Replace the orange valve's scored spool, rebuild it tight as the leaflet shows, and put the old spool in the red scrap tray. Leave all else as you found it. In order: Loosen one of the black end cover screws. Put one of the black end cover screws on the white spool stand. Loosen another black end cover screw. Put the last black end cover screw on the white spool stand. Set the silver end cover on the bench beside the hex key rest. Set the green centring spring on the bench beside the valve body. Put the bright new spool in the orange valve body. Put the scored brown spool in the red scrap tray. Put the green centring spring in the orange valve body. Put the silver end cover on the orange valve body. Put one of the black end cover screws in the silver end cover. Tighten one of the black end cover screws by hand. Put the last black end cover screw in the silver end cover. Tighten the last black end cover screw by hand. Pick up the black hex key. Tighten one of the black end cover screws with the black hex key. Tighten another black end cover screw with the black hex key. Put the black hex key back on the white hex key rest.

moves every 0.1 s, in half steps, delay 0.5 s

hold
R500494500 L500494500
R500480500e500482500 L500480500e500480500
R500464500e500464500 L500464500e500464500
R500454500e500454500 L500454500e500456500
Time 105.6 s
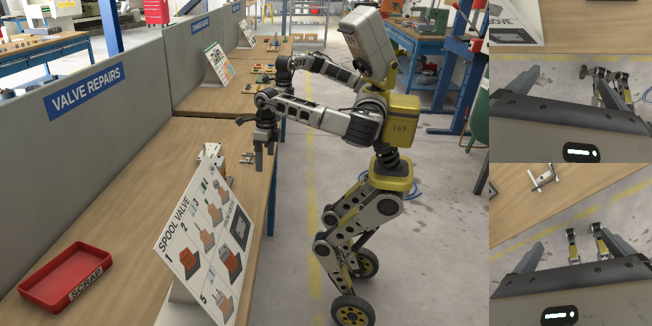C529 R538633592500600500537500593110e579590651 L515638497500600500537500593110e575592458

R500456500e500456500 L500456500e500456500
R500462500e500458500 L500462500e500460500
R500478500e498474501 L500478500e500474500
hold
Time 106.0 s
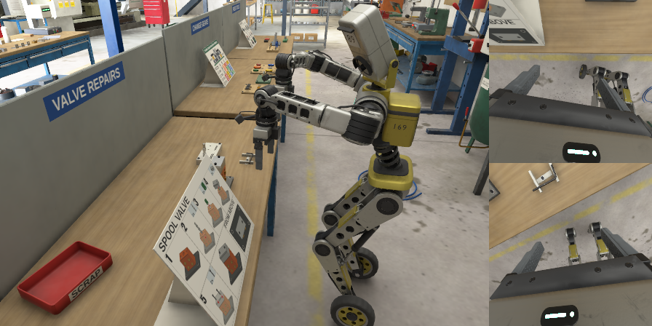C529 R537629592500600500537500593110e579586651 L515634497500600500537500593110e575588459

R500500500
hold
hold
L500498500
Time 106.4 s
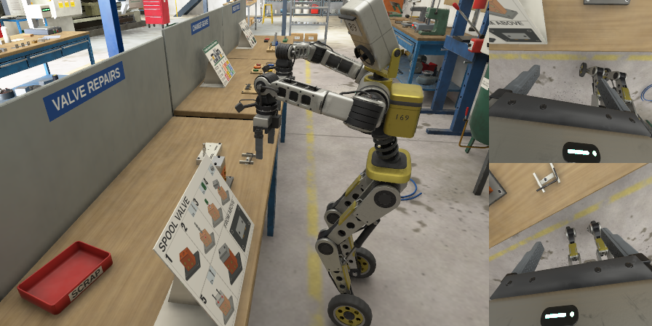C529 R538621592500600500537500593110e579578651 L515626497500600500537500593110e575580458

hold
L502500499
L506502498502498499500
L509506498502496499500
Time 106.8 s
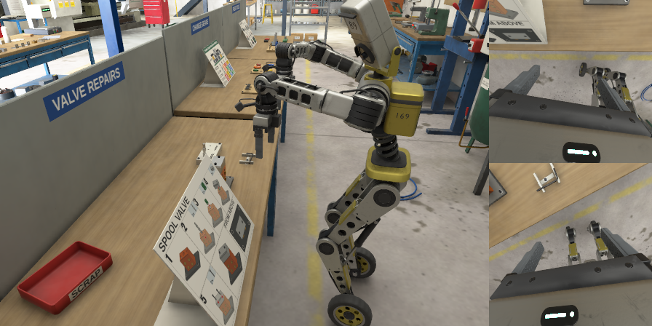C529 R538621592500600500537500593110e579578651 L515626497500600500537500593110e575580458

L510508497502494499500e508508494
L512508499504494499500e508510494
L513510500504494499500e510512493
L516512501503494498500e507518492
L517514502505494496500e508520491
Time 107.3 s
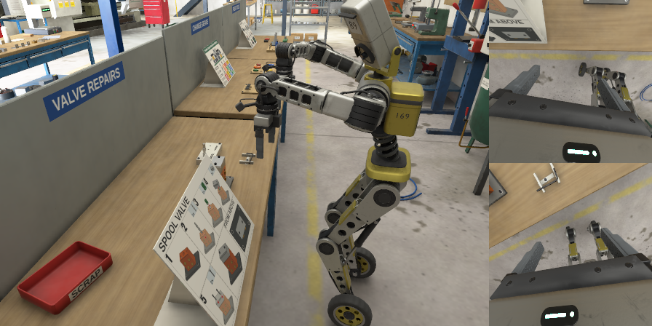C529 R538621592500600500537500593110e579578651 L516627497501600501535499594110e576582458

L518516507505494496500e508522491
L517516512506494498500e508526491
L518518517506494498500e502532493
L519518521505496496500e501528494
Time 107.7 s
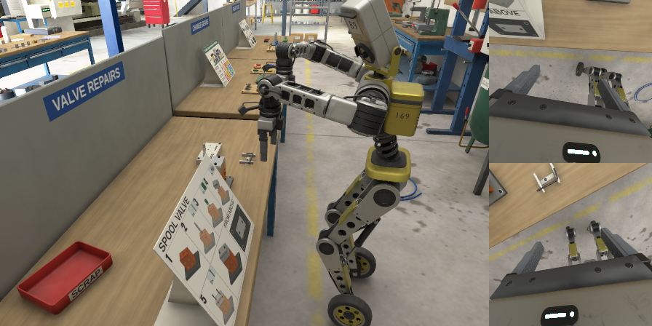C529 R538621592500600500537500593110e579578651 L519629497501600504531496595110e578584456

L519516525505498496500e498526497
L517516529505498496500e493530498
L515514533505500496500e489532498
L515512533505502496500e486526501
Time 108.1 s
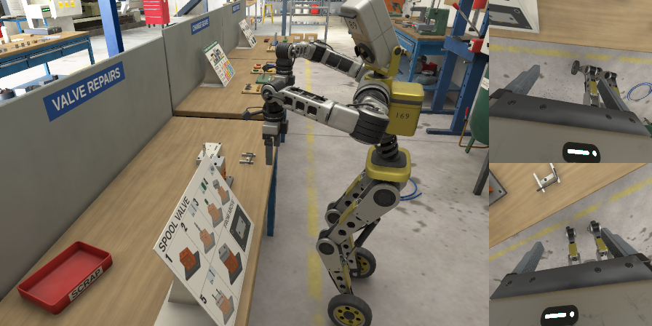C529 R538621592500600500537500593110e579578651 L522632499503600508526492596110e579590454

L515510536503502498500e484522502
L515508539502504499500e481520505
L515506539500504500500e479516509
L515504536500504500500
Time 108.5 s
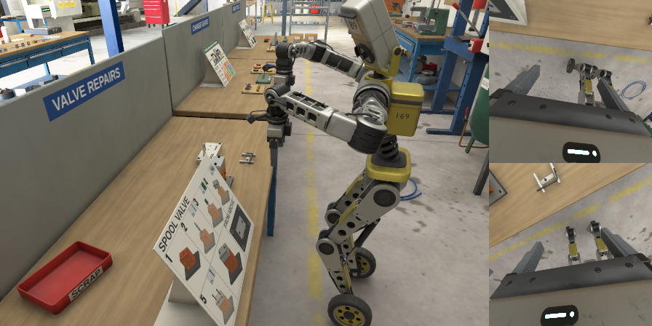C529 R538621592500600500537500593110e579578651 L526636505505599512525487596110e578596454

L514500535498506501500
L514498532496506501500e473512511
Re500496500 L512498529494506502500e478498511
Re502498499 L512498526495506504500e482490509
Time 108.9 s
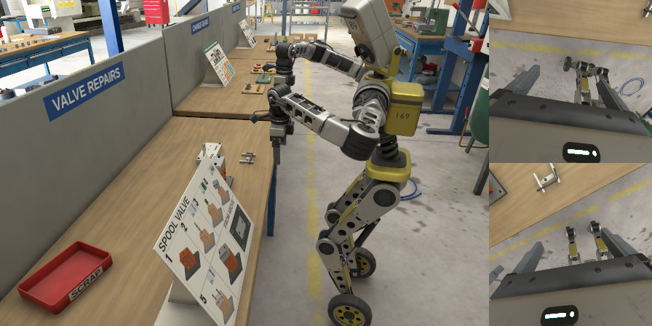C529 R538621592500600500537500593110e579578651 L530638513507599512527486595110e574600455

L511494524494506505500e483492511
L513492523494506505500e480492513
Re500500500 L511494517492504503500e484488509
L508498511494502502500e489490508
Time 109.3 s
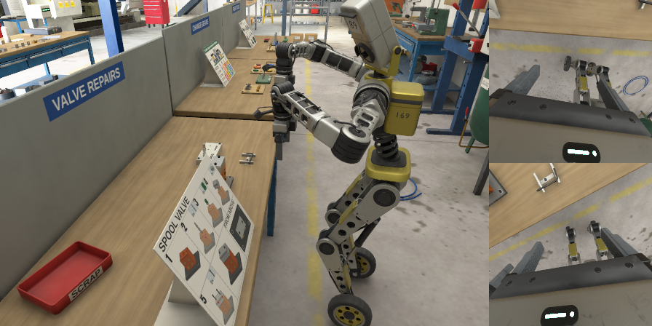C529 R538621592500600500537500593110e578577651 L533638520506599510531489594110e569602457

L504494509495502504500e490490507
L505496506495502504500e492492506
L504498505495502504500e494494505
L502498503e495496504
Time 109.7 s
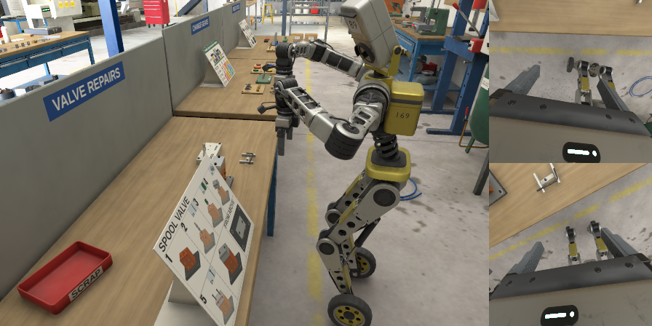C529 R538621592500600500537500593110e579577651 L535637524503600504535495594110e565600460

L502498503498500501500e497496502
hold
hold
hold
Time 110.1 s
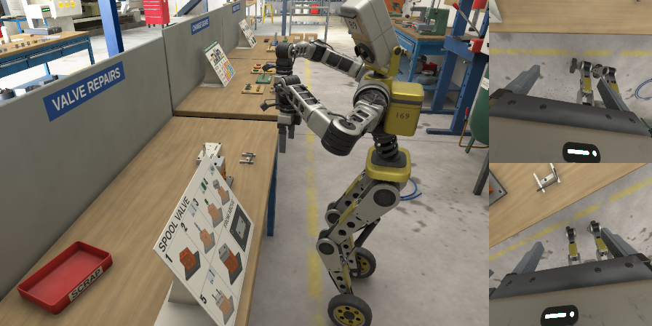C529 R538621592500600500537500593110e579578651 L536636526501600501536499593110e563598461

B500500502
B500500507
B500500514
B500500522
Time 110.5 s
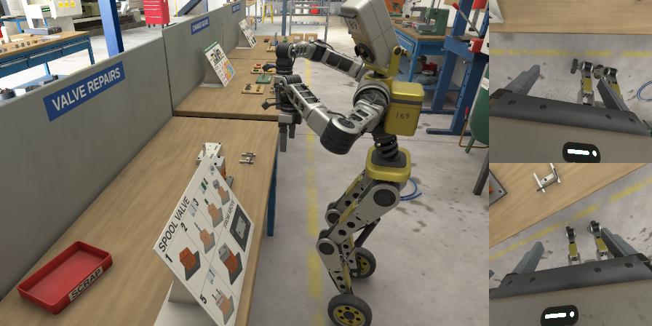C529 R538621592500600500537500593110e579578651 L537636526500600500536500593110e563598461

L500500497 B500500530
B500500537
R500500497 B500500544
B500500550
B500500556
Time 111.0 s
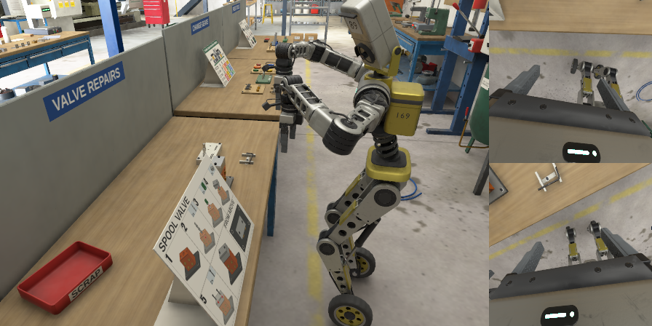C529 R537621590500600500534500594110e576578648 L538636523500600500534500594110e567598458

B500500562
L502500499 B500500567
B500500571
B500500575
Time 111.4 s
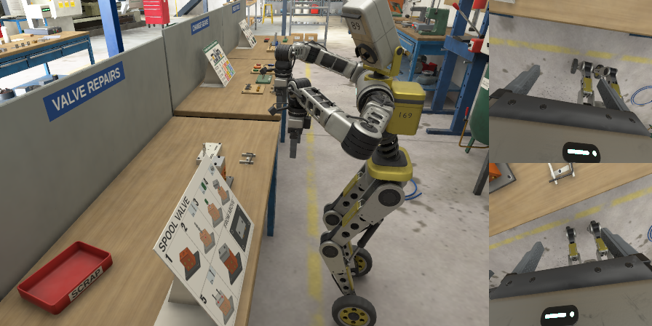C529 R536621579500600500524500597110e569578643 L543636514500600500524500597110e578598453

B500500578
B500500580
B500500582
B500500583
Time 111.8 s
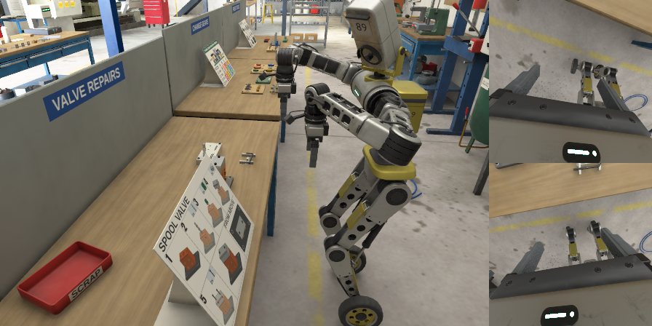C529 R536621558500600500504500600110e554578624 L557636495500600500503500600110e607598442

B500500584
B500500584
R502500499 B500500582
B500500580
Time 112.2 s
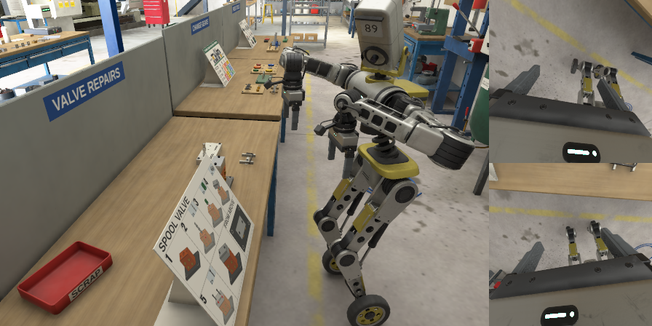C529 R542621535500600500480500598110e543578603 L577636479500600500479500598110e639598439

R500500500 B500500578
B500500575
B500500571
B500500566
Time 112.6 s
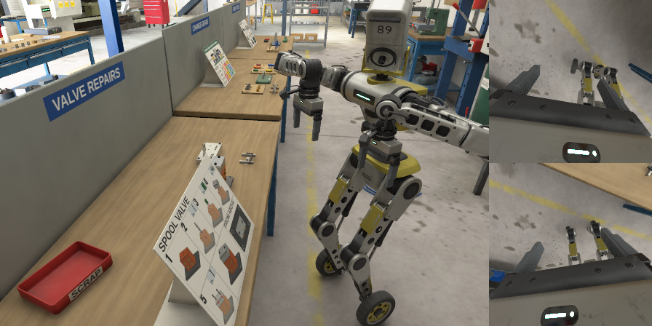C529 R554621512500600500456500590110e538578579 L602636467500600500455500590110e672598444

B500500561
B500500555
B500500549
B500500543
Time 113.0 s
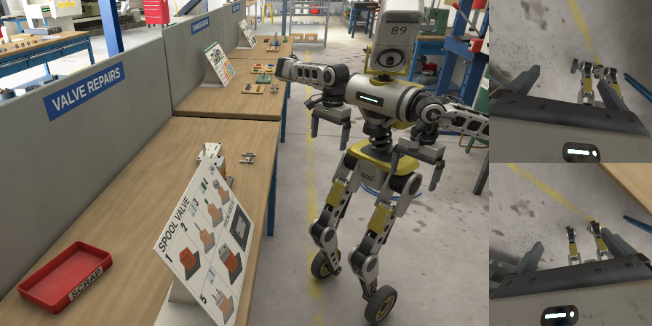C529 R570621495500600500436500577110e539578556 L627636462500600500436500577110e700598455

R498500501 B500500537
L497500500 B500500529
B500500522
R497500500 B500500514
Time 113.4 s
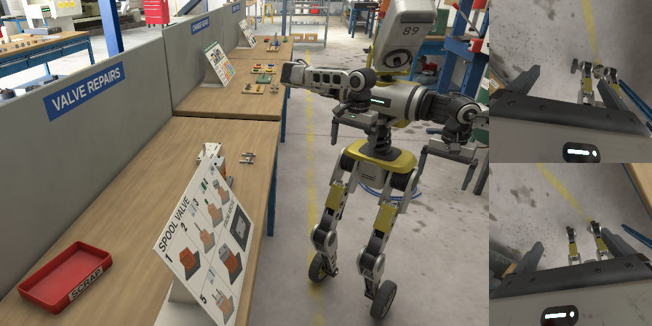C529 R584621484500600500424500564110e542578540 L647636462500600500423500564110e718598468

B500500506
B505500501
B515500499
B527500499
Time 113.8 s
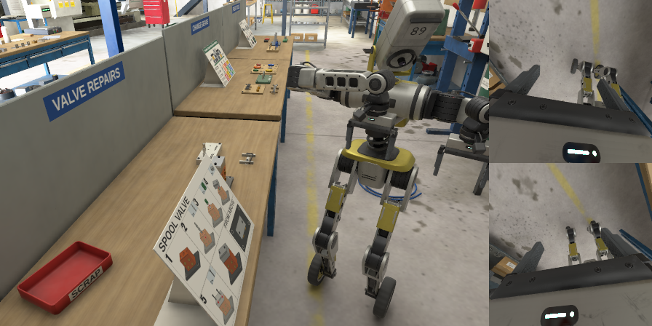C529 R593621479500600500417500556110e545578531 L657636464500600500417500556110e727598476

B538500498
B548500497
B556500497
B562500497
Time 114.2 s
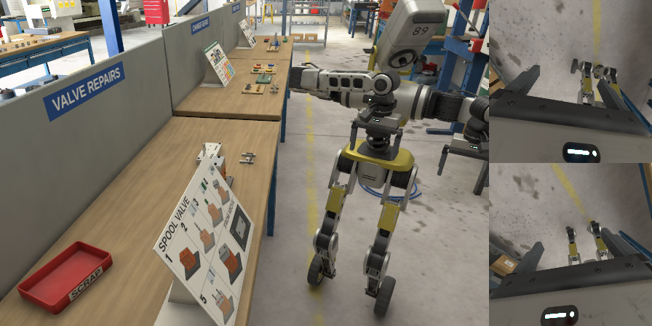C529 R594621478500600500416500555110e544578528 L659635463500600500416500554110e727598474

B565500497
B565500497
B563499497
B559499497
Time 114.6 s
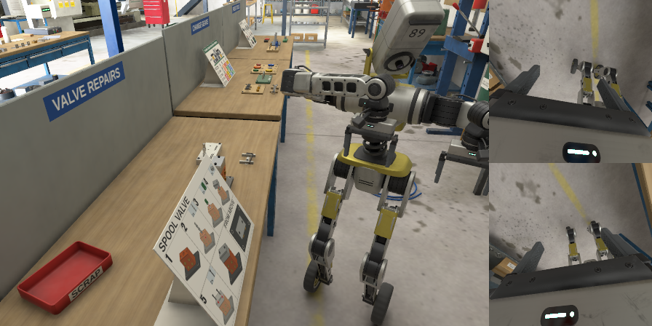C529 R584621463500600500417500555110e533578513 L648636448500600500417500555110e715598457

B552500497
B544500497
B534500498
B522500499
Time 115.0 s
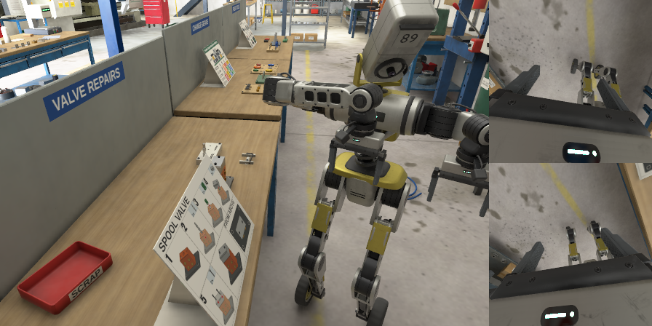C529 R567621440500600500417500556110e517578490 L631636424500600500417500556110e698598433

B510500499
B501500496
B499500489
B499500480
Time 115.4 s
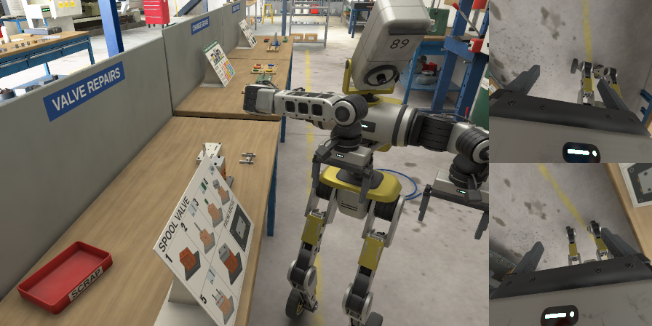C529 R554621422500600500418500557110e505578474 L618636406500600500418500557110e686598416

R497500500 L496500498 B500500470
L497500500500502500500 B501500461
B501500453
B501500446
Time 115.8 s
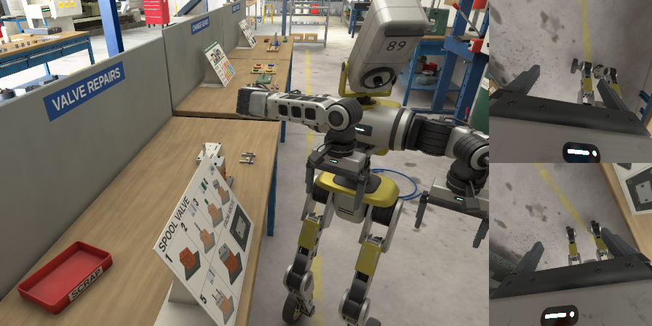C529 R551621420500600500418500558110e504578474 L615636403500600500418500557110e684598413

B500500439
R498500501 L497500500 B500500433
B500500428
B500500424
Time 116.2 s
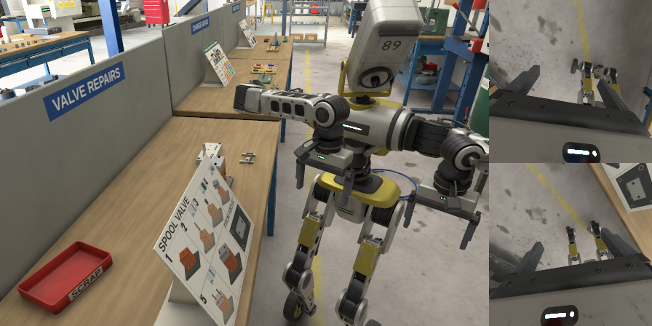C529 R542621425500600500424500565110e500578485 L604636402500600500425500566110e672598403

B500500422
B500500420
B500500419
B500500418
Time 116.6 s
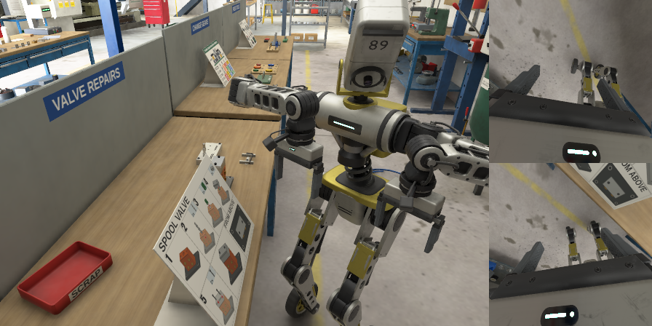C529 R527621436500600500438500579110e497578504 L583636402500600500438500579110e649598390

B500500420
B500500423
R500500500 B500500427
B500500431
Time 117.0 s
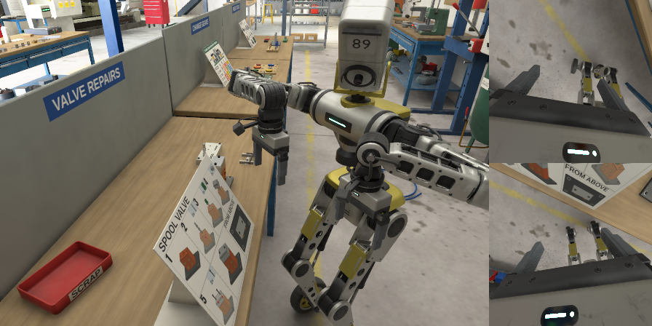C529 R511621455500600500458500591110e498578528 L558636408500600500459500591110e619598381

B500500436
B500500443
L502500499 B500500450
B500500458
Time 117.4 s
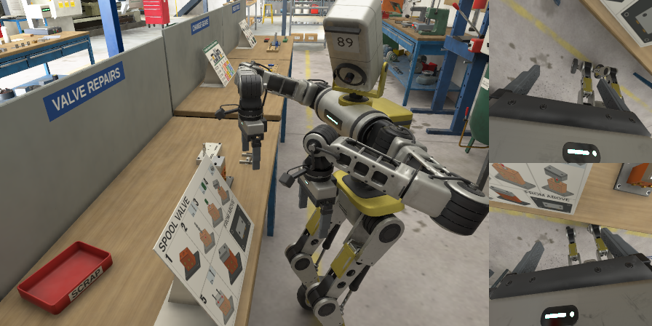C529 R500621476500600500481500598110e505578550 L535636420500600500482500598110e588598379

B500500467
R500500497 B500500476
L502500499 B500500485
hold
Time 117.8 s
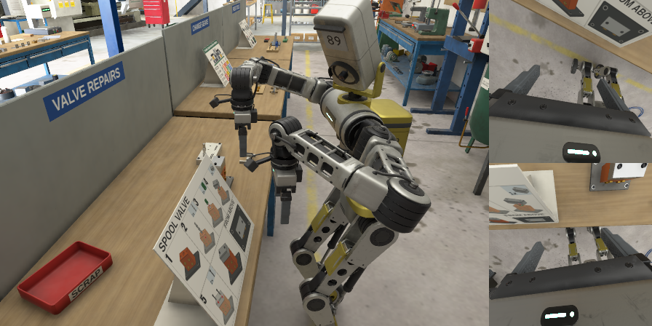C529 R496621495500600500500500600110e513578565 L519636433500600500500500600110e565598382

hold
hold
hold
hold
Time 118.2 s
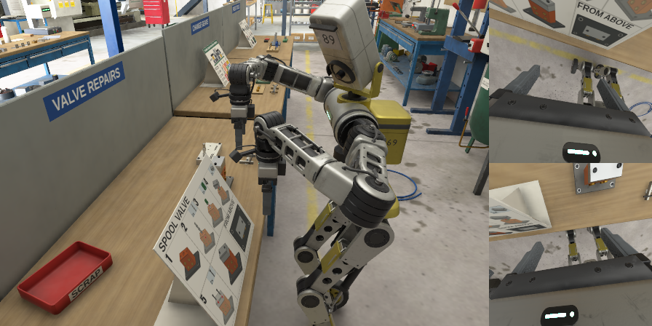C529 R495621504500600500509500600110e518578571 L512636440500600500509500600110e555598385

R491508514500504500460 L501500514500500500460
R480518533500510500460 L500500533500500500460
R464534558500516500460 L499500558500500500460
R453544576500522500460 L501500577500500500460
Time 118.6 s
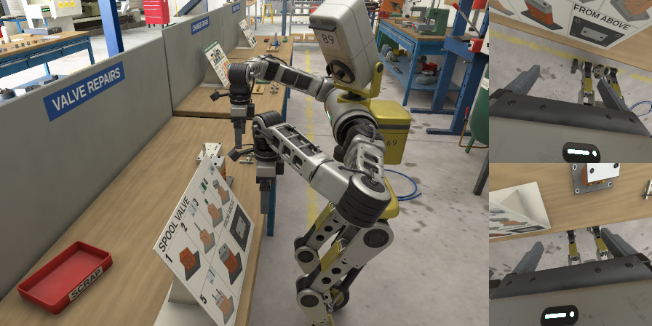C529 R495621504500600500509500600110e518578571 L512636440500600500510500600110e555598385

R448550587500526500460 L501500580500500500467
R446552591500526500479 L500500573
R447550588500526500500 L502500552
R449550582500524500500 L501500532
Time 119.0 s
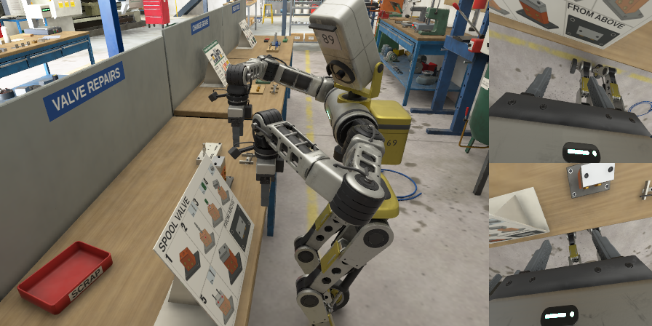C529 R490625511500600500516500599069e518580577 L512636447500600500510500600059e549597387

R460552563500520500500 L501500514
R472554546503514500500
R485548524501508502500 L500500500
R496536508
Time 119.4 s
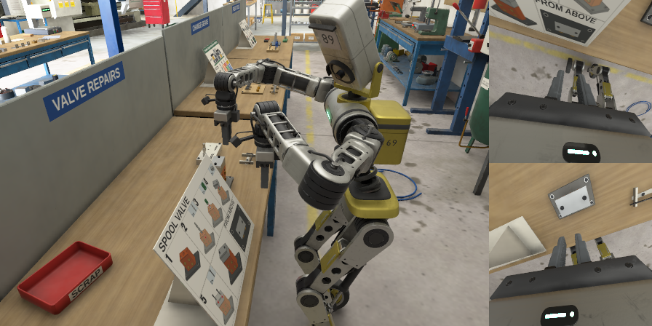C529 R479636530500600500535500594018e519587590 L513636462500600500510500600026e536593395

R500520500500500500500
hold
hold
hold
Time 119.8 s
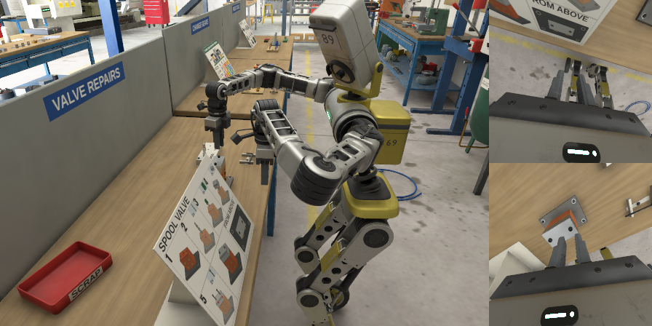C529 R473647541500600500545500589018e520593595 L513636464500600500510500600026e534593396

R494510502
R488522501500500500494
R487528503
R489522506
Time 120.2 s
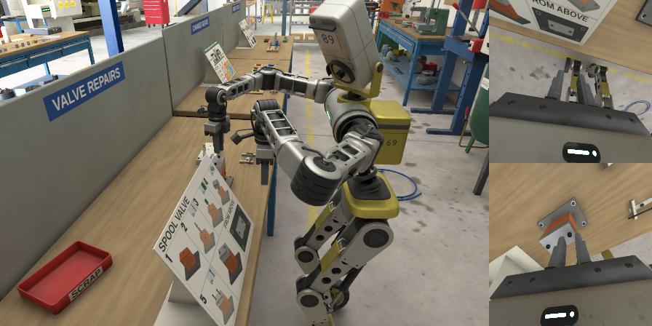C529 R473650541500600500545500589018e520594596 L513636464500600500510500600026e534593396

R494514512
R501504512
R524500499
R543500484
R542500473
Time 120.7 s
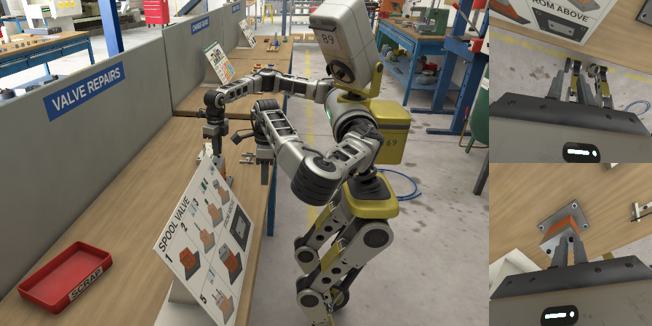C529 R471654541500600500545500589012e519597595 L513636464500600500510500600026e534593396

R511500479502498499500
R472500496
R454502515
R464500525
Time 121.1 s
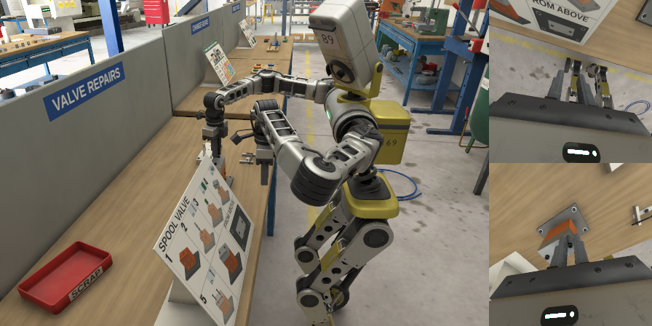C529 R471655542498600499546501589014e520597597 L512636464500600500510500600026e534593396

R495500519e508490517
R528500504e511492524
R545498483e507496515
R542500473e500500500
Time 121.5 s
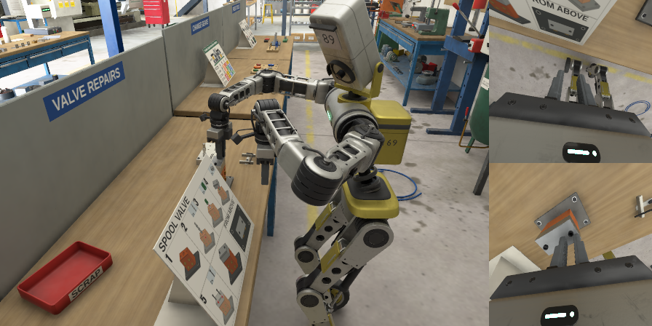C529 R473655540500600501545499589014e519597594 L513636464500600500510500600026e534593396

R507500480e494498482
R470500497 Le503492500
R454500515
R461498525
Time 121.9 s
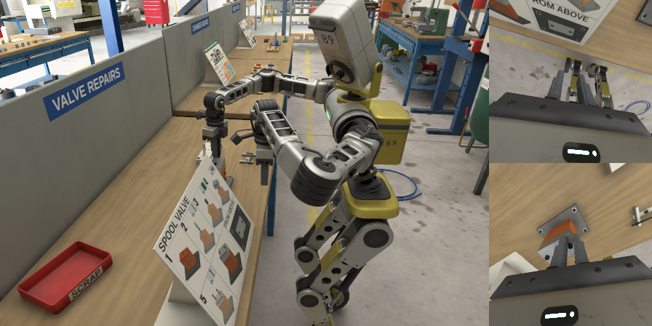C529 R472655541498600500545501589014e520596597 L512636464500600500510500600026e534593396

R495500519
R528500504
R545500486
R537500476
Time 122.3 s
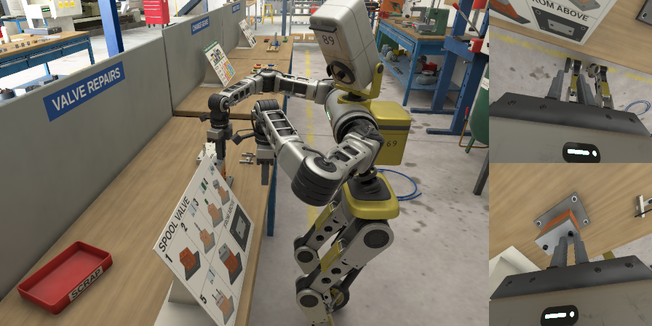C529 R473655540500600501545499589014e519596594 L513635464500600500510500600026e535592396

R505500481
R472500496
R455500514
R463500524
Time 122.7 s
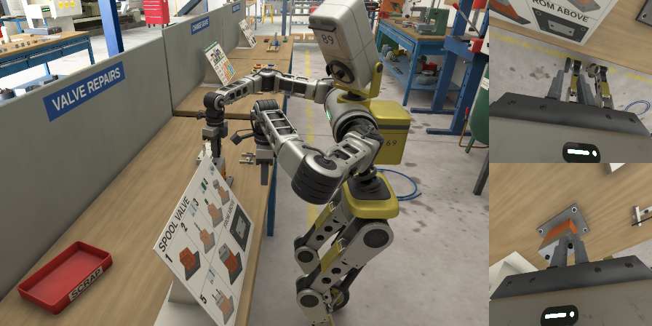C529 R472655541499600500545501589014e520595597 L512636464500600500510500600026e535592396

R496502518
R528500504
R545500486
R537500476
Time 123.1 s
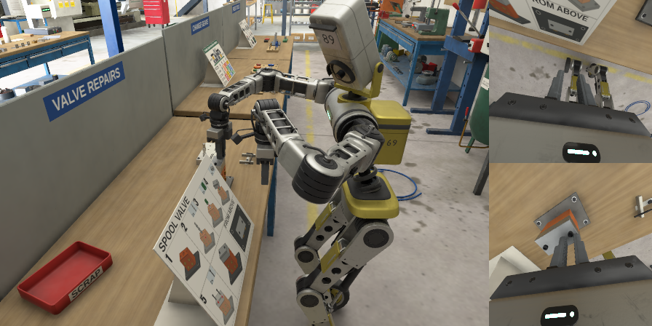C529 R473655540500600501545499589014e519596594 L513636464500600500510500600026e535592396

R505500481
R472500496
R455502514
R463502524
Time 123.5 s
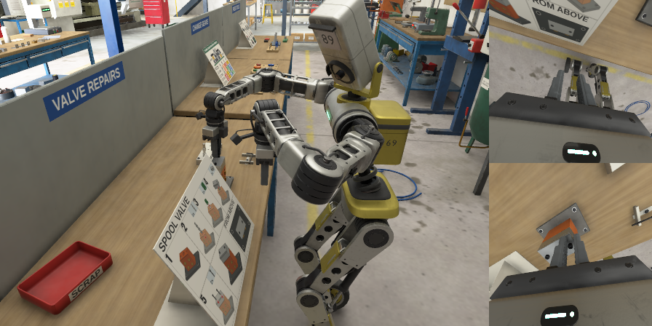C529 R472655541499600500545501589014e520596597 L513636464500600500510500600026e535592396

R495502519
R530500503
R545498483
R531500479
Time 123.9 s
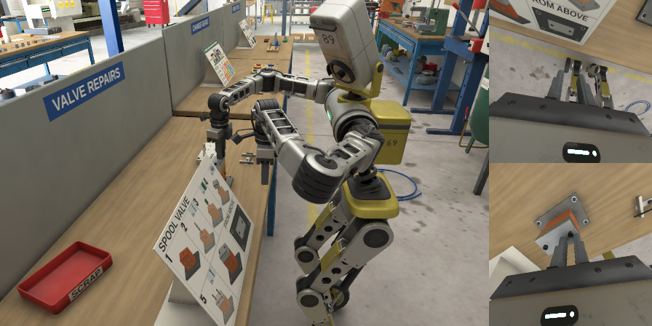C529 R473655540500600501545499589014e519596594 L513636464500600500510500600026e535592396

R501500482
R470500497
R457500513
R474500512
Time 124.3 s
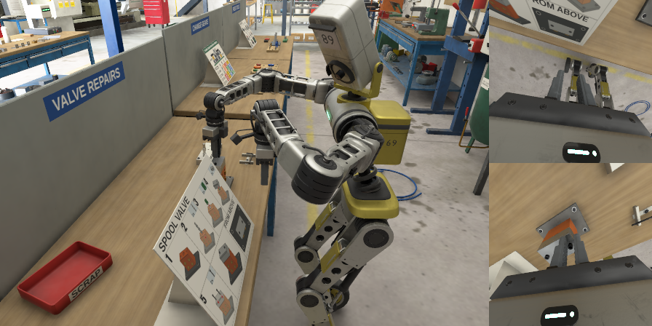C529 R473655541499600500545501589013e520596597 L513636464500600500510500600026e535592396

R505500504
R516500498
R512500496
R506500498
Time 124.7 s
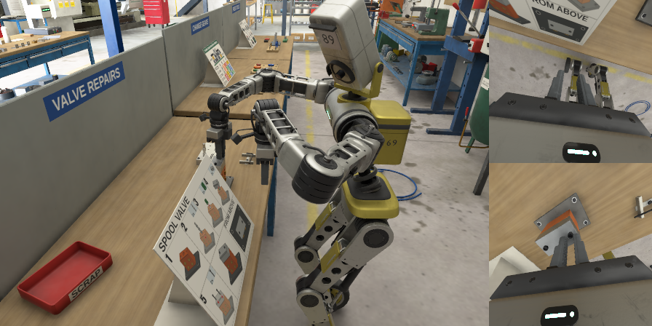C529 R472655540500600501545499589013e519596594 L513636464500600500510500600026e535592396

hold
hold
R500500500500500500488
hold
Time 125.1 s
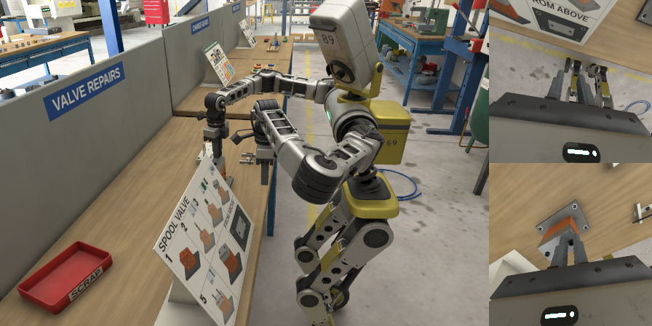C529 R472655541500600500545500589012e520596595 L513636464500600500510500600026e535592396

hold
hold
R500500500500498500500
R500500500500484500500
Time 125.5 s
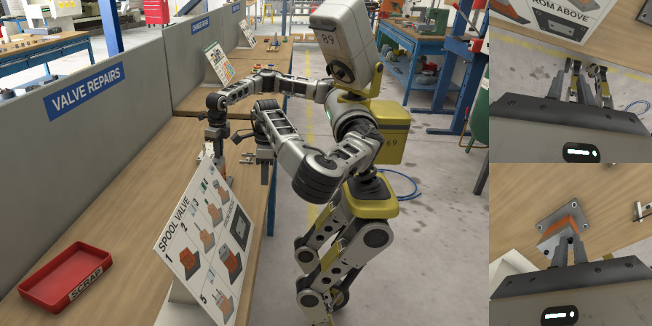C529 R473655541499600500545500589012e520596595 L513636464500600500510500600026e535592396

R500498500500468500500
R500498500500462500500
R500498500500460500500
R500496500500460500500
R500496500500462500500
